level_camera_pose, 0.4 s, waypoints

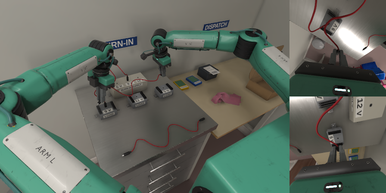R 112 503 766, 17 98 9, -46 0 89, 10. L -179 478 525, -12 98 -14, 79 1 -61, 10. Base. Camera 648, 1 66 75, 100 -2 0
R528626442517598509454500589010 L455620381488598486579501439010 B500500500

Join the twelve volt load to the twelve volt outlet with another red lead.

R520616458484599495464499593000 L461605396506598517593501462000
